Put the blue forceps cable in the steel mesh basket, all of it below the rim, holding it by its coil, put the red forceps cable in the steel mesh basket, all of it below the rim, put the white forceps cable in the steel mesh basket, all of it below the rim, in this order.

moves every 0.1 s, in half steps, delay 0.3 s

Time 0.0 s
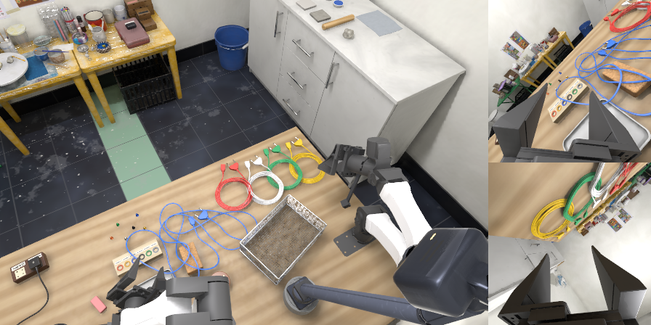C555 R578729405449550570416454471075 L439731325490535593576563485075

hold
L501500504496504501500
L504502509490512506500
L506502515481520512500
L506500521472528515500
L507500523469534519500
L507500523470536522500
L509500524472536522500
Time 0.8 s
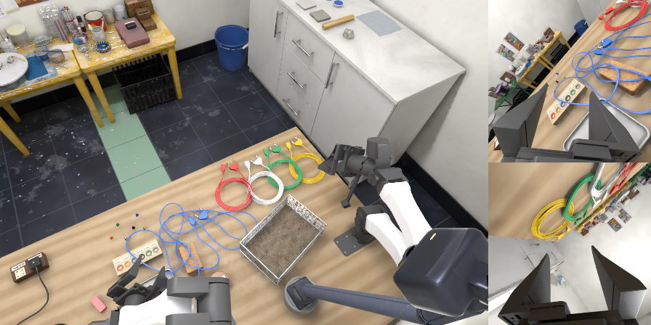C555 R578729405449550570416454471075 L441732327497541591573563473075

L508502525471536520500
L506502526472536522500
L506502526475536523500
L506502526476536522500
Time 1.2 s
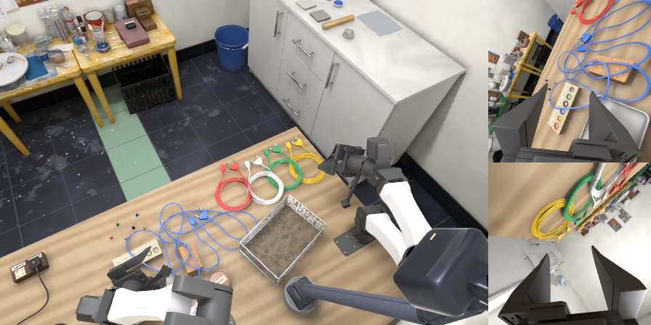C555 R578729405449550570416454471075 L443732331512558581555564446075

L506502526476538522500
L504504526476538522500
L504504526479538523500
L504504526480538525500
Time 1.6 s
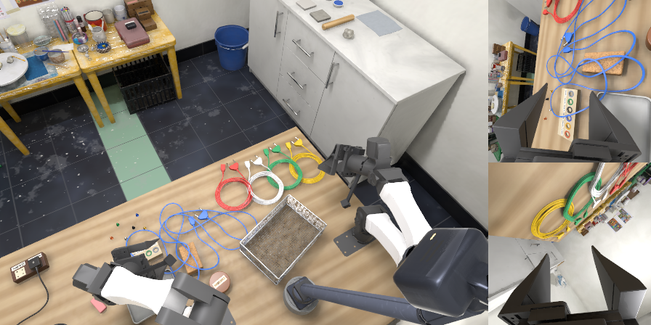C555 R578729405449550570416454471075 L445732335521572566532559426075

L504504526480538525500
L502504527482540524500
L502504527482540524500
L502506527483538524500
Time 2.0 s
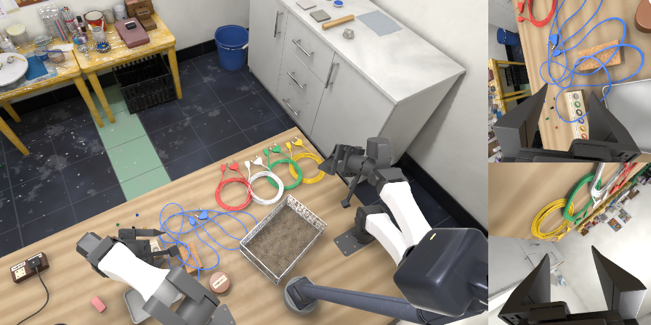C555 R578729405449550570416454471075 L447733339525584549503550413075

L505506528484538526500
L502506527484538526500
L502506527484540526500
L500508528486538525500
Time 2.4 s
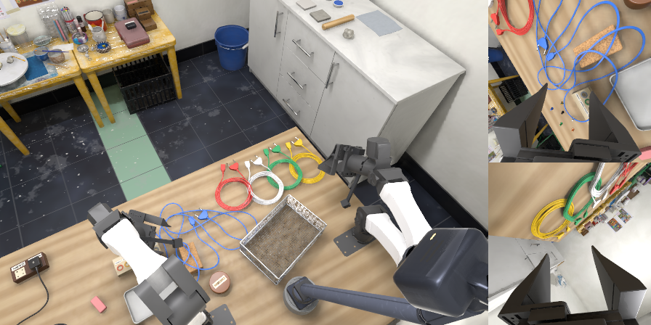C555 R578729405449550570416454471075 L448734344522593531470536412075

L502510527487538527500
L501510525487538527500
L503512525486540525500
L502514523484540526500
